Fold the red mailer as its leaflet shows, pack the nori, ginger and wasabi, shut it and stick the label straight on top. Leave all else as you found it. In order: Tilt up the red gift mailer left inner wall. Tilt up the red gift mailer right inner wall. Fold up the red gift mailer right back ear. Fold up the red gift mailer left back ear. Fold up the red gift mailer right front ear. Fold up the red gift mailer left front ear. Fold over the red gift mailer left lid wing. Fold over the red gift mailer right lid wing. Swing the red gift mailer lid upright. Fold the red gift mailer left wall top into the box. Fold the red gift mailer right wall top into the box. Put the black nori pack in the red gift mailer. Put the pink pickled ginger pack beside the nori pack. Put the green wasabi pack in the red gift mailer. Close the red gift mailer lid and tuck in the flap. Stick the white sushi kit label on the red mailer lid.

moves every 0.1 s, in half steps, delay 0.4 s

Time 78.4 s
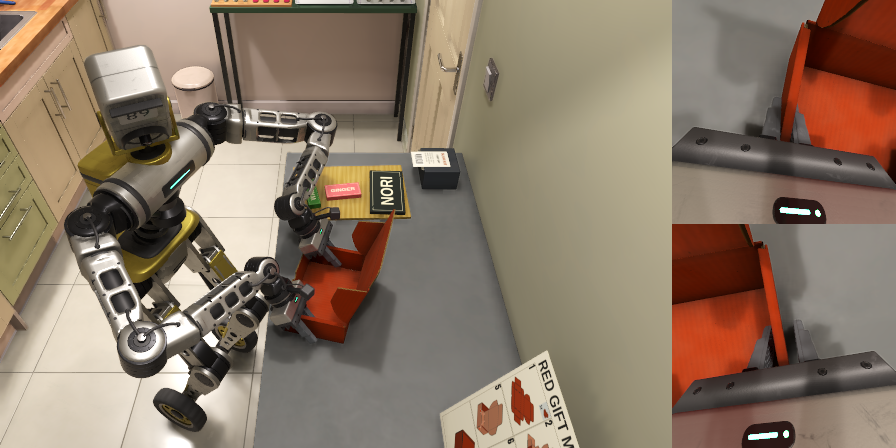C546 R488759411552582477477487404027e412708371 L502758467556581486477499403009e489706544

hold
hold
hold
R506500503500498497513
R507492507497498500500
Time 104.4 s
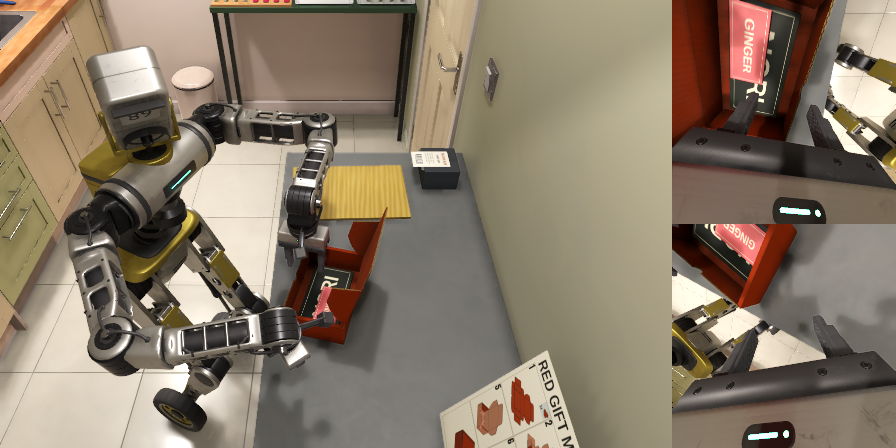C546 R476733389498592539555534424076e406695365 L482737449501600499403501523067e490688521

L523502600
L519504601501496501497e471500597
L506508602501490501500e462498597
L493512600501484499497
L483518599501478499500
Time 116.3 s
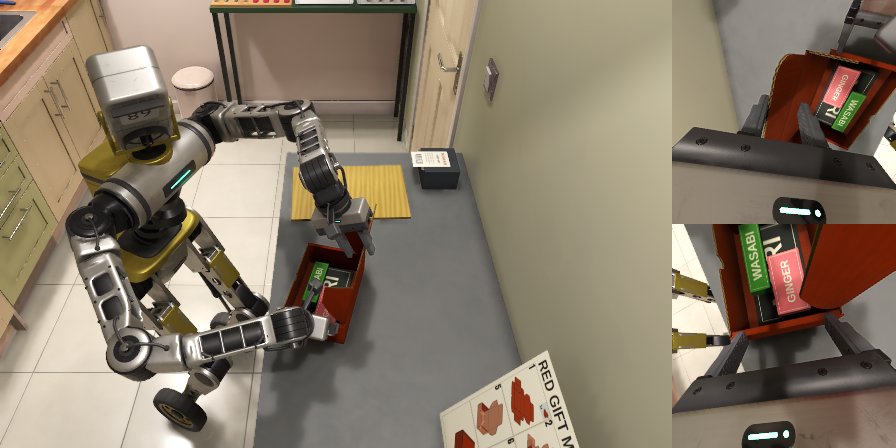C546 R486745411514581557597500476104e408708369 L514700425540591490411541521040e478667499

L503502500
L503504500
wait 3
L493496501499500493468
L484492504496500484500
L484498504494500476500
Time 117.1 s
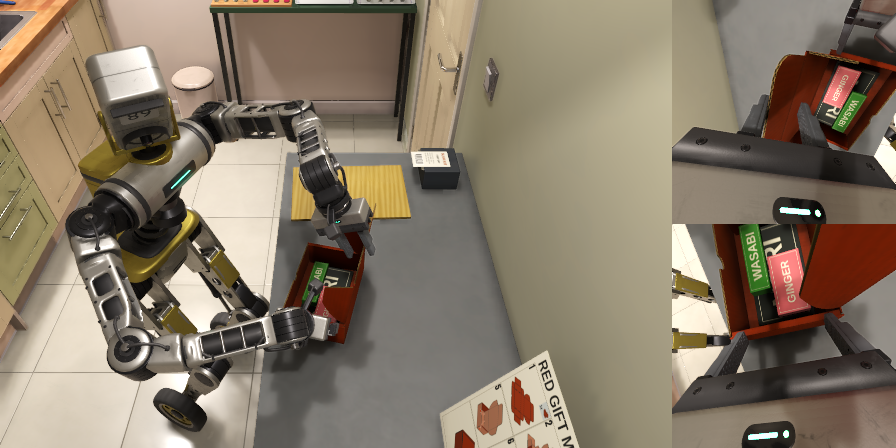C546 R486745411514581557597500477104e408708369 L514701425540591490411541521040e478668500

L494502503491500467497
L496504501491500464500
L496502501492500463500
L497504500492500463500e500488511
L497504500491500467503
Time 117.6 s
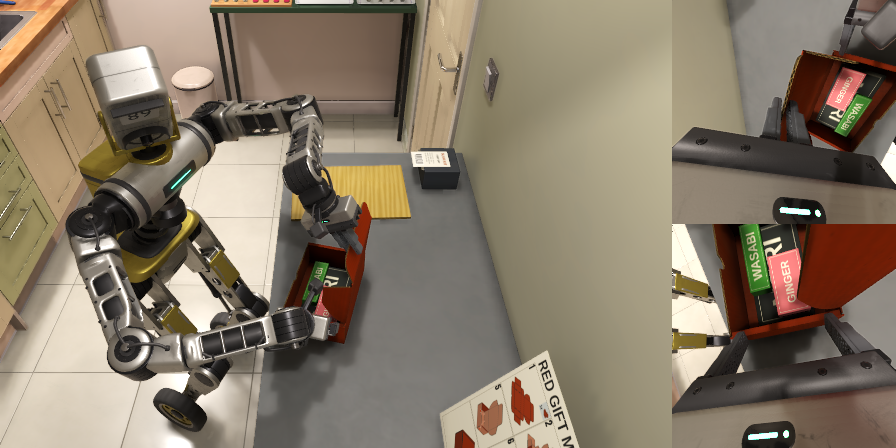C546 R487745411514581557597500476104e408708369 L511701426552585487418553520006e480667503

L500502500495500480500
L501498499
L501502499501500499497
R501502499500500500500 L501502499500500500500
hold
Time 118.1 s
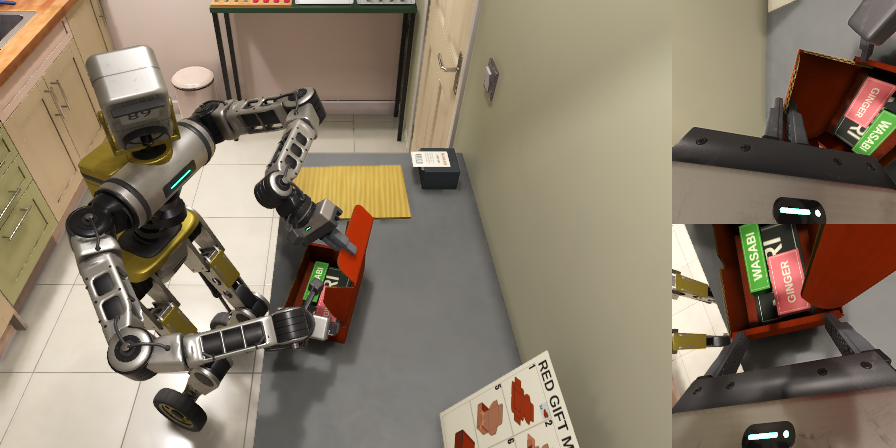C546 R487745411514581557597500476104e409708369 L509702427574564481438577515008e481665508

hold
L501496501500500497505
hold
hold
R500510503497500503500 L499504501495498483497
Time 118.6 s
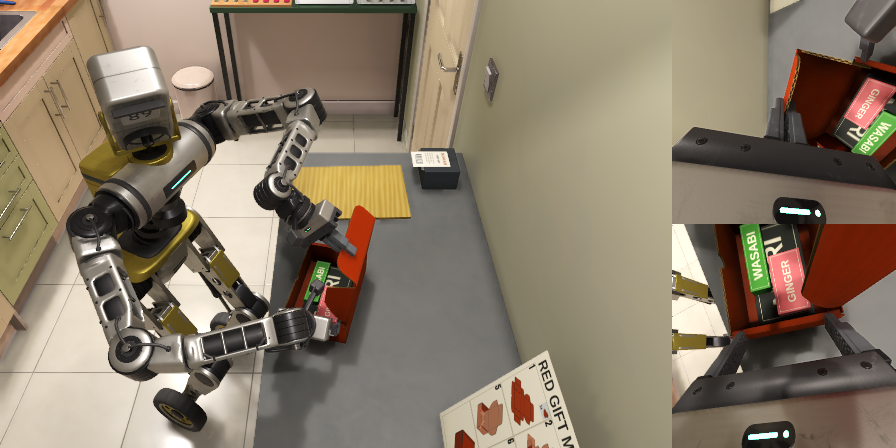C546 R487745411514581558597500476104e409708369 L509702426574564481437577515003e481665508

R501516504496500504500 L497508503492498469500
R500518503 L500506503491500462500
L500502503490500463505
R496516501498502504500 L501498501494498476500
L500504500499500493497
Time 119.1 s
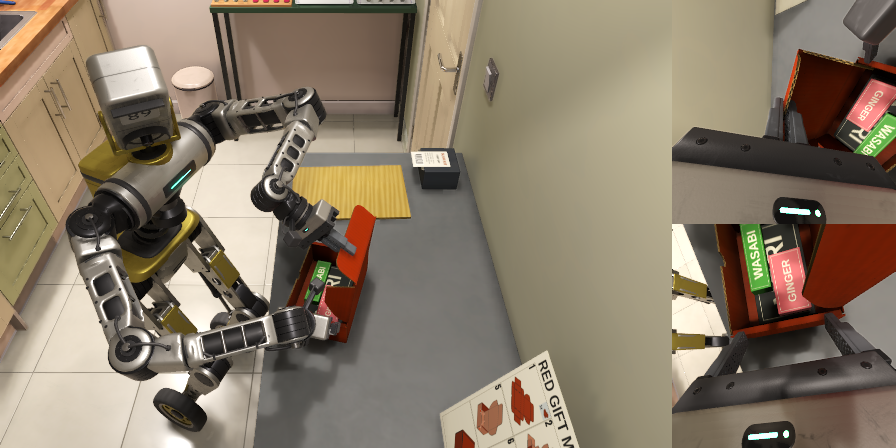C546 R488745412514581557597499477104e409708369 L509703427579558481443581514003e481665508

L501502499
R497516500 L504494499499498496504
L503494500499498496500
hold
hold
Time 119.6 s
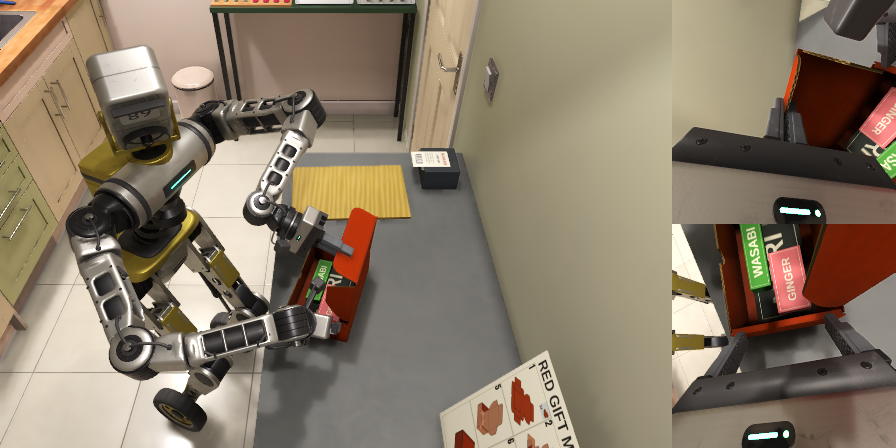C546 R488745412515581556597499476104e409708369 L508704427588541478460591510004e481666507

R501502499500500500500 L501502499500500500500
hold
hold
R500502500
hold
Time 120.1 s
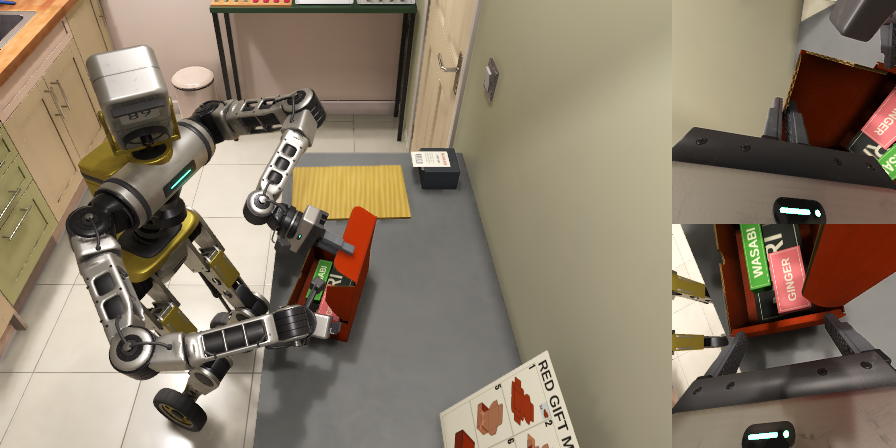C546 R488745412515581556597499476104e409708369 L509703428589541478461591510007e481665507

hold
R499506501 L499504499496500487500
R497512500498502504500 L497510500492500472500
R497514500 L500514500491500464500
L503514500491500464500
R497514500498500504500 L504514499491498464500
L503514497491498464515
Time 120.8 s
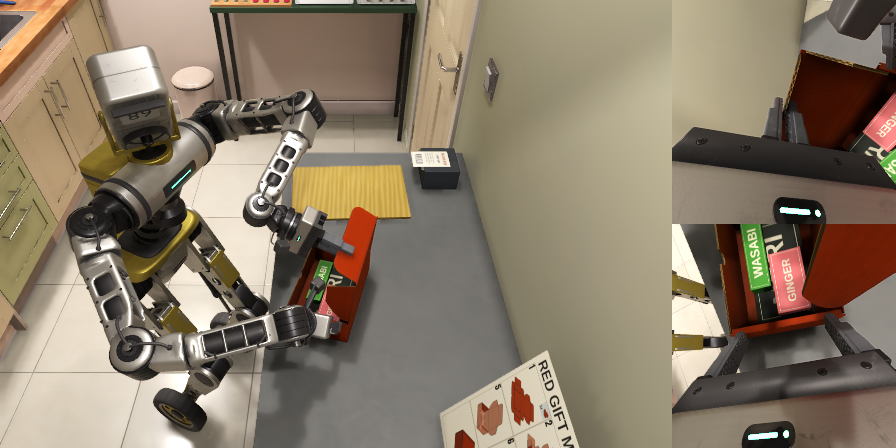C546 R488745412515581556597499476104e409709369 L509703427590538478463593509006e481666506

L494522500498500486500
L483532502505500517513e501506499
L474536505509500533500e504496510
L470534506509500536504
L463534508510500537500
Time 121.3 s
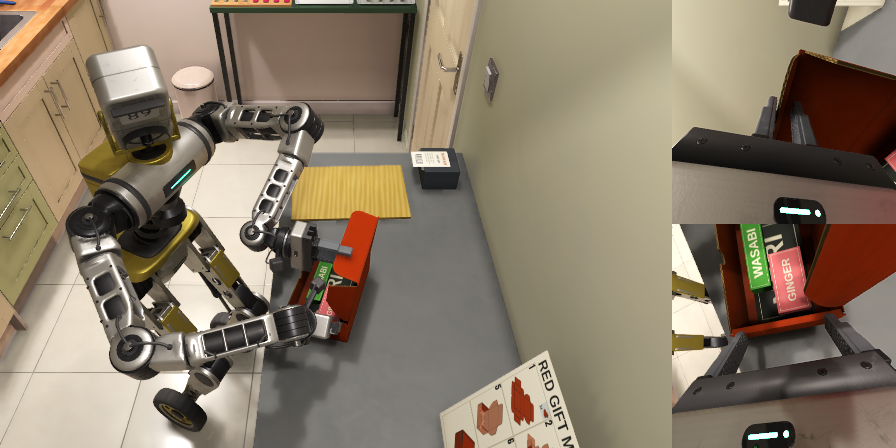C546 R488745412515581556597499476104e409708369 L508707428597502476498600500021e480671500

L456534509510502537500
L449534510510502537500
L446534513512500538500
L447538511510500537500
L450542511510500534504
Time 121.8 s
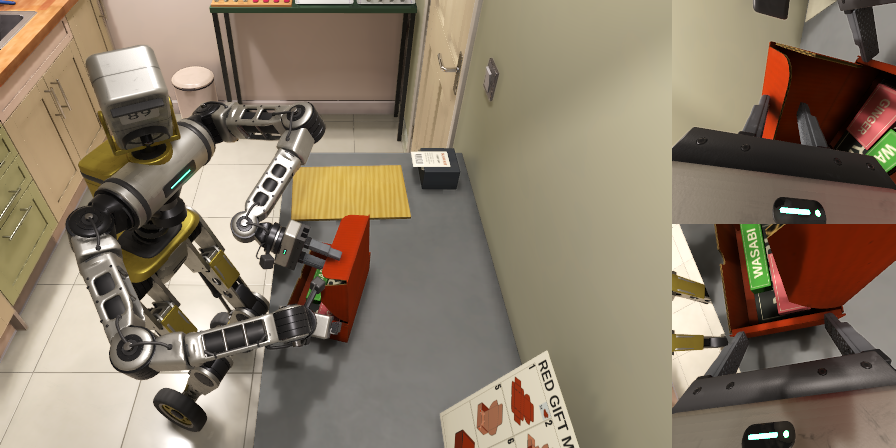C546 R488745412515581556597499476104e409709369 L500714430592531478470595507038e481671501

L454546510508502528500e502516496
L460550507505502520505
L464554506505500514500
L466556505505500514500
L470558503505502514503
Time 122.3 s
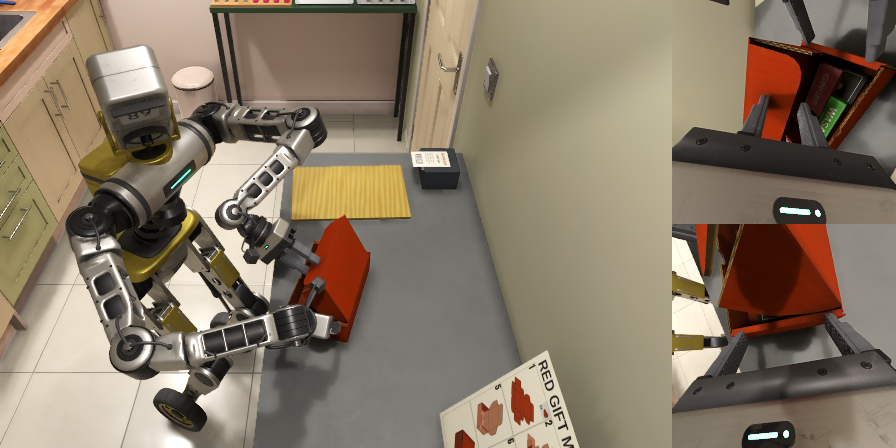C546 R488745412515581556597499476104e409709369 L486723434579559481443581514042e482675502

L476556504504502513500
L487512501503502511500
L497454497501502507495e496452510
L507416496501500504500e491424517
L510406496503500506496e494436522
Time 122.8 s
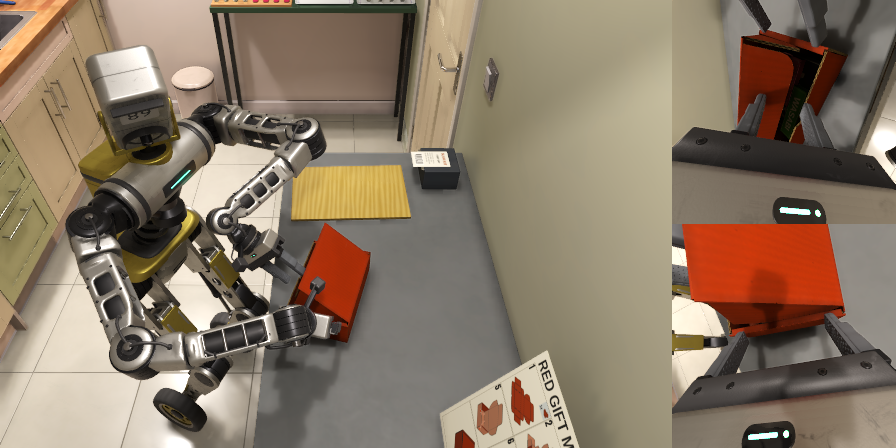C546 R488745412515581556597499476104e409709369 L476735436572568483434574516048e482681499

L511406497505500514500e495442530
L511412497506500524500e492440532
L523434492508500531500e498464530
L541462488508500534504e507496521
L553482486508500534500
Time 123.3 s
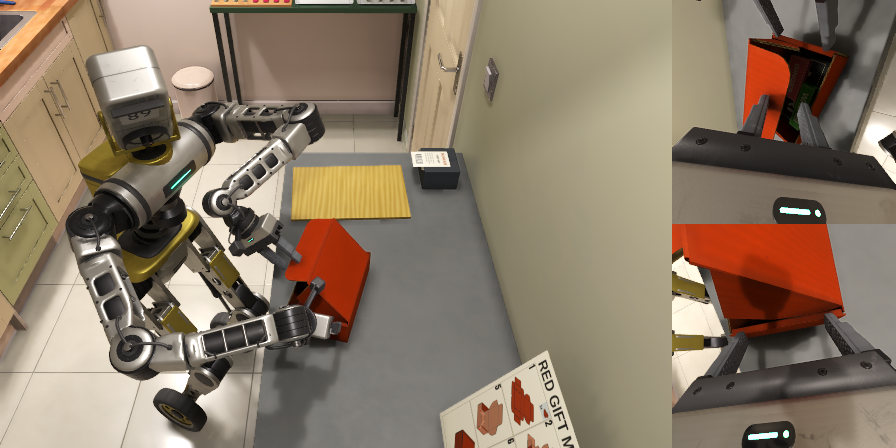C546 R488745412515581556597499476104e409709369 L475719436567572484430569517040e481671502

L553490486509502533500
L537494490507502521500
L516498496501500507500
hold
hold
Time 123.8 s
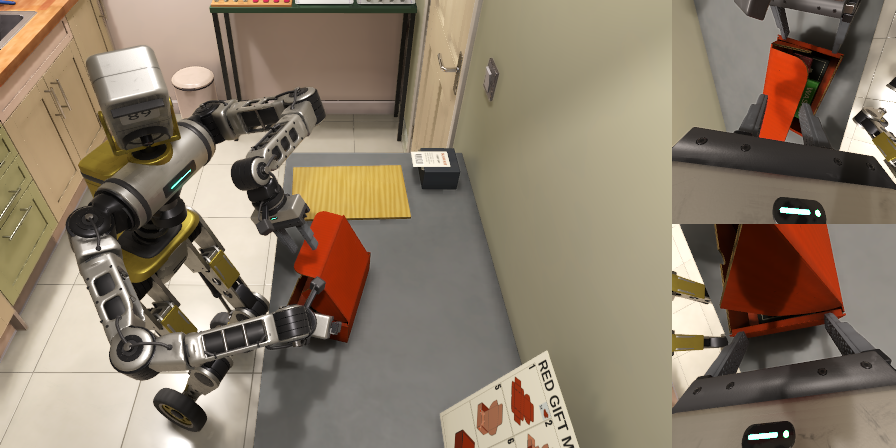C546 R488745412515581556597499476104e409709369 L485706433543590489413544521044e481665508

hold
hold
L517520500501502501500
L527540502501504501500
L514552503
L494556506501502499496
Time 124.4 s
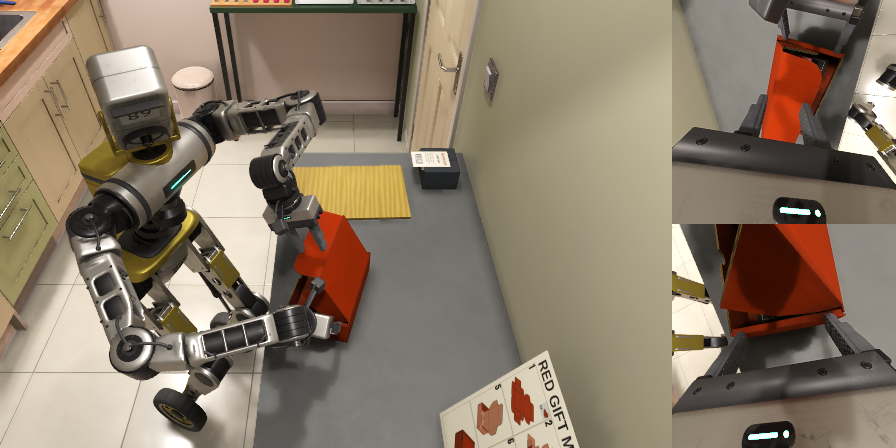C546 R488745412515581556597499476104e409709369 L488706433537593491410538522044e481666508

L486556505500500497500
L484556507499500493495e507516504
L487554507496500484500e504512502
L490550504495500477500e502512496
L493540501491500470500e497504491
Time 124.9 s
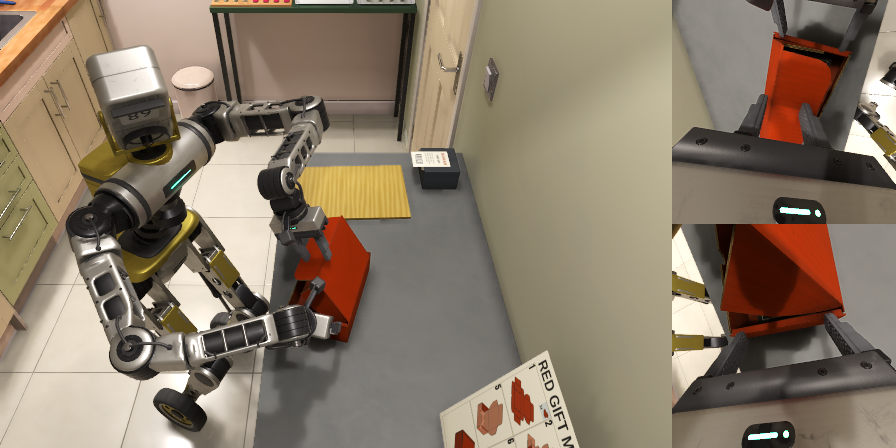C546 R488745412515581556597499476104e409709369 L490715433536593490411537524040e484671509

L494530500490500466495
L496522498490500463500
L497520500490500466500
L500514497493500479500
hold
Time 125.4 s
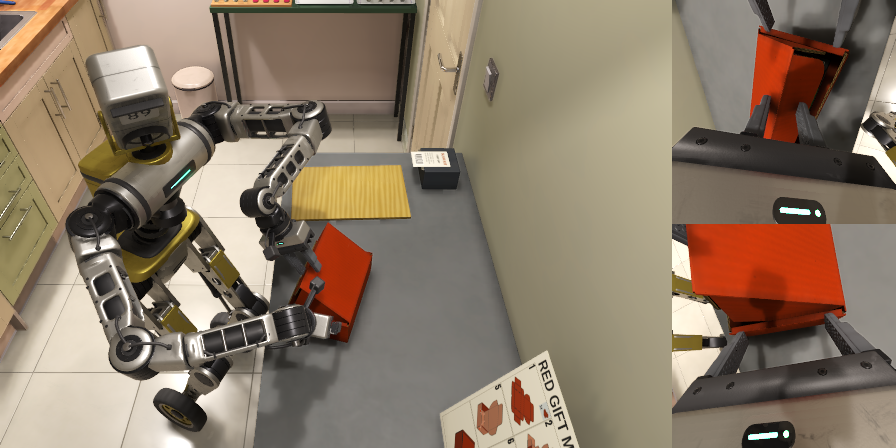C546 R488746412516581556597498476104e409709369 L485728435551585486418552523036e485674509

hold
hold
R501512504500504506500 L499520501499502496503
R504510510500508506500 L494536506499502496504
L493534504503502511500
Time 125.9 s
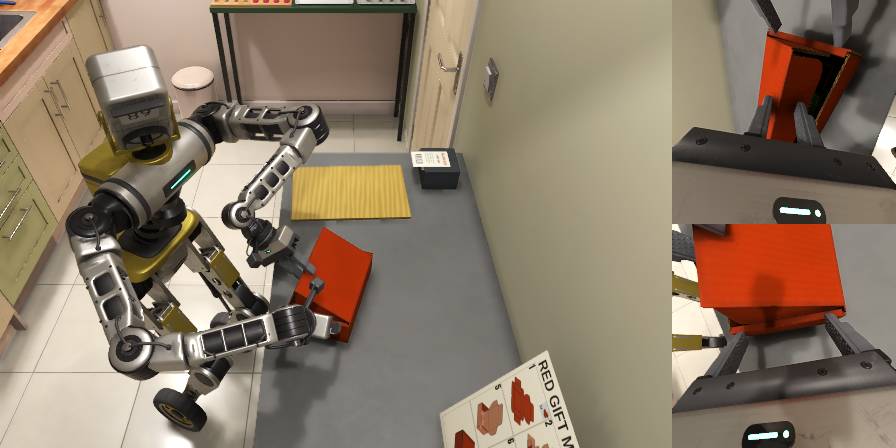C546 R488746412516582556597498476105e409709369 L484732435568571481432571519031e483675505

R501512504500502506500 L491524503508500526512
L489522503507500521500
L484526504503500511505
L484532504
L489532503
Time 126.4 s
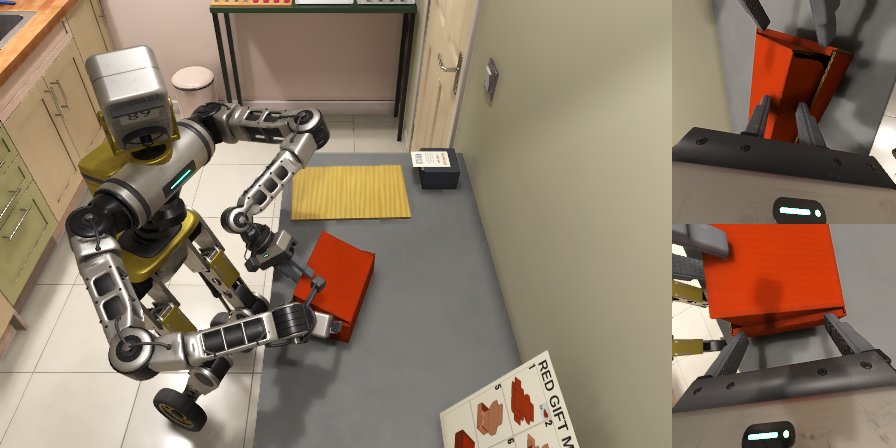C546 R489745413517581555596499472104e409709369 L482737436567572481431570520035e484677505

L493530501e499508493
L496528501500502500503
L496528501
L497528500501500501500
L500518500
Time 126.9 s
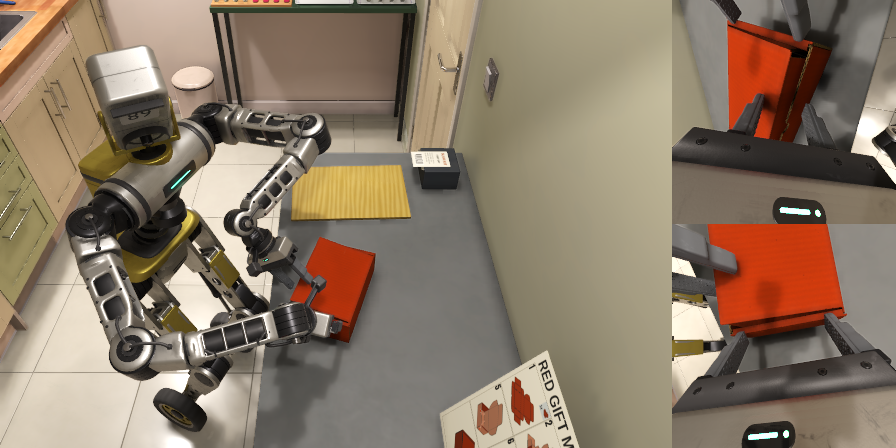C546 R489745413517581555596499472104e409709369 L479744437559579483424562522053e485682505

hold
hold
R499508501 L500500500
R499496501e503484503 L500488500e501486501
R499478501e503466503 L500472500e501468501
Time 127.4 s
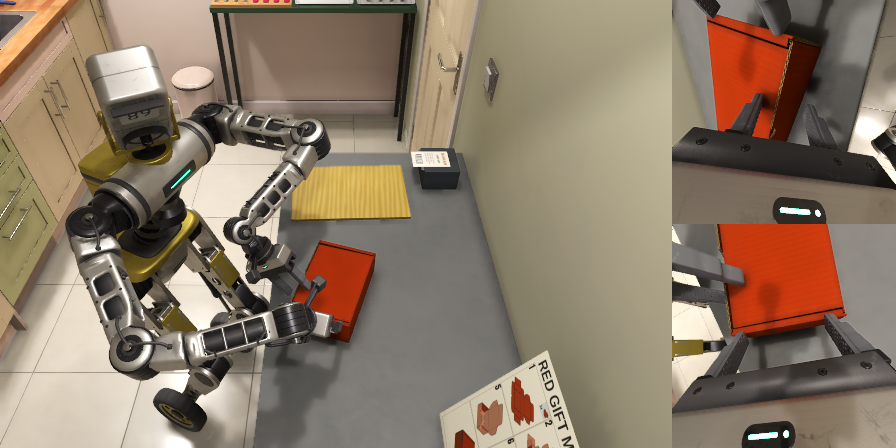C546 R489745413517581555596499472104e409709369 L478750438560578483425562522056e484684503

R500458503e504452502 L501454501e501452501
R500446500e503450500 L500446500e500448503
R501446499e501452499 L501446499e500452503
R500456500e500460500 L500456500e500460503
R500462500e500464500 L501462501e501462501
R500464500e500464500 L500466500e500464500
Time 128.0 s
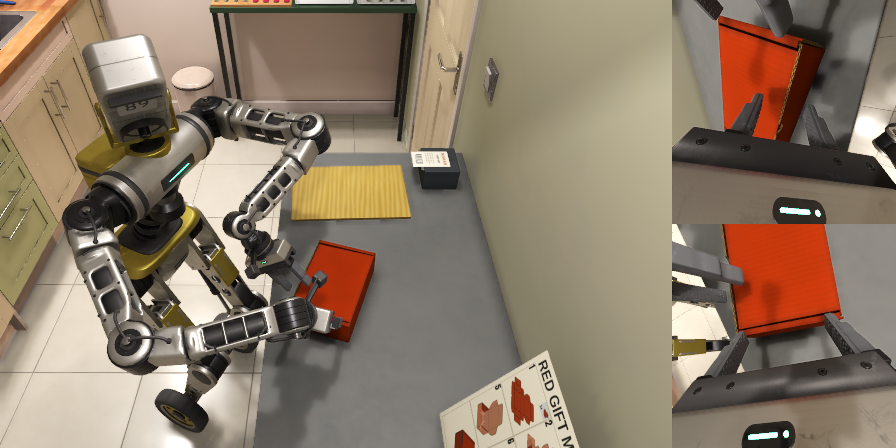C546 R489741414516582555596500472104e409702370 L478744438559579483424561523056e484678503

R500468500e500466500 L500468500e500466500
R500474500e497468500 L500472500e500470500
R500484500e499476501 L500484500e500476497
L500496500
hold
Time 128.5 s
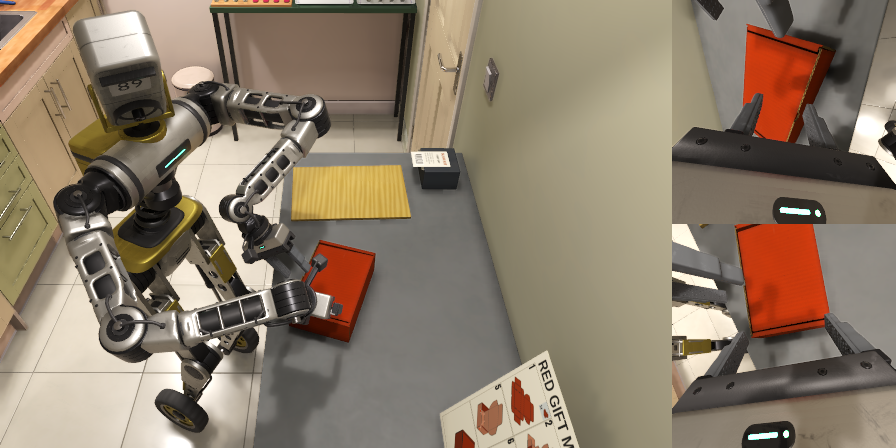C546 R489728413516582555596501472104e410691369 L478731438559579483424561522056e484667504

hold
hold
R501500501497500500493 L504500504499500499478
R508512506484502504500 L525508535495496489500
R518522513474502508492 L546514566492492477480
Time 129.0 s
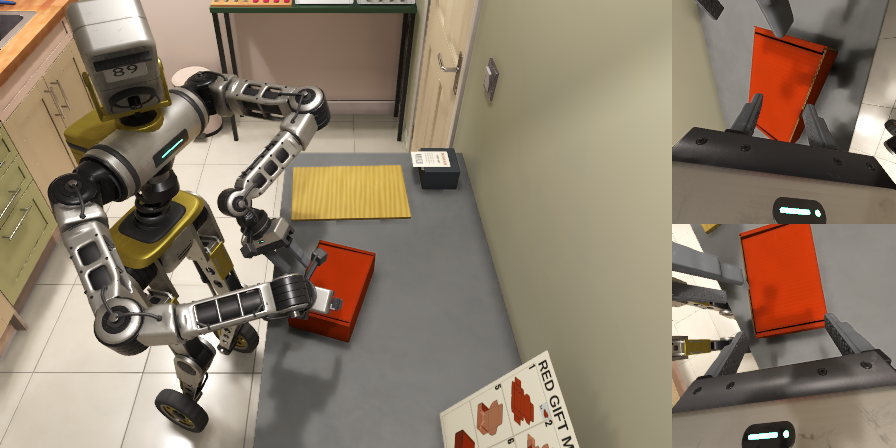C546 R489725413516582555596501472104e410686370 L478728438559579483424561523056e484662503

R525526518467502509500 L556512582493490479500
R522526515467504509500 L557506584496490484500
R513516507480502505500 L556502585500490489500e517488573
L554502586502490490500e512484574
L556500585500488492500e507488574
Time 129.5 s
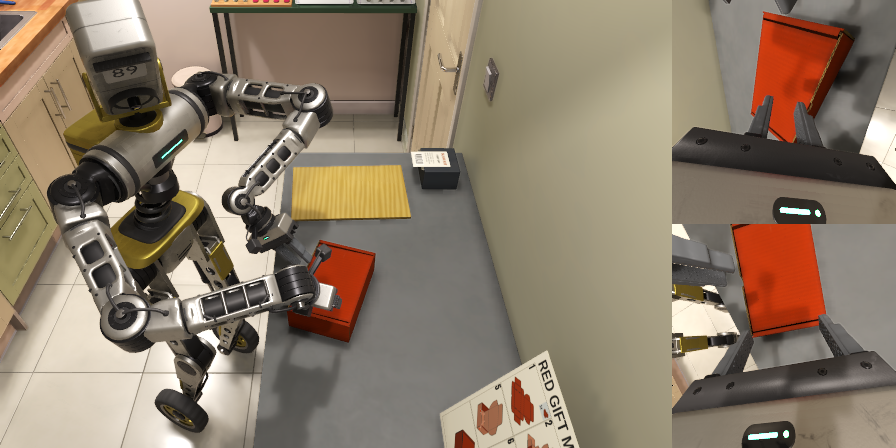C546 R490727415514588546596500471090e413685372 L483729445566573483429568518030e486662508

L556500585500488492500
L556502585500490492500
L556502585500490492500e495508590
L553500585500490492500e487532603
L554500586500490492500e479538606
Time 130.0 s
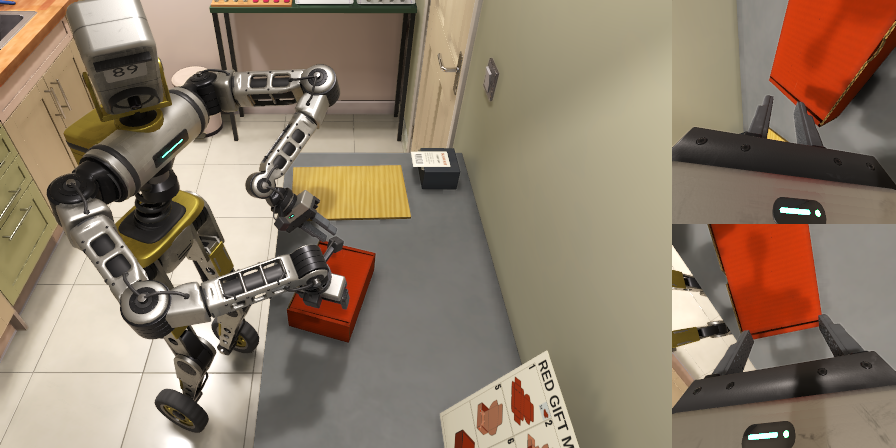C546 R494730417511594532595500470090e420683376 L498730468575565489436576511030e490660528

L554500586499490490500e470534605
L556500585499490490500e462536597
L556502585500488492500e460528588
R500500500 L556502585500488492500
L556500585499490490500
